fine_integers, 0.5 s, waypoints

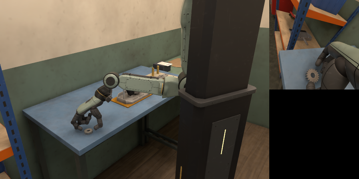R 240 399 9, -13 5 -99, 37 93 0, 32, tips 21 21 133, 21 91 133, 8 53 89, -13 48 80. Base. Camera -642 552 593, 83 -37 -40, -42 -91 -2
24037,39942,899,-5639,-29501,-407,3203,2125,2062,13269,2135,9090,13320,789,5261,8933,-1347,4849,7980,0,0,0

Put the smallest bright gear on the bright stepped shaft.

24216,39902,-1119,-5657,-29499,-425,2344,2136,2820,13089,2251,8356,12997,790,5263,8623,-1347,4840,7711,9,-1,-6
